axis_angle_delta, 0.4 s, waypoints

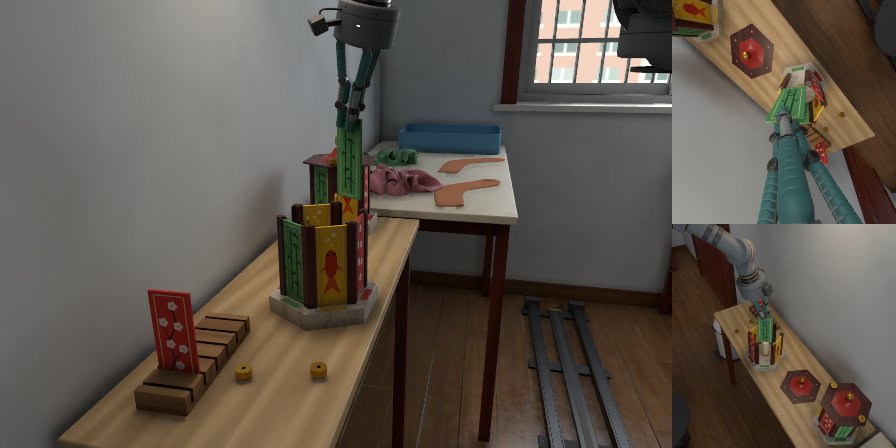R 630 -294 1096, 22 -14 -96, -97 2 -23, 10. Base. Camera 397 611 1214, 26 -91 -31, -96 -27 -1

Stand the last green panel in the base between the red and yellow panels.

position: -0.1 0.0 -1.0; rotation: -0.06 0.71 0.70 0.7; gripper: 0.9
base: 0.0 0.0 0.0
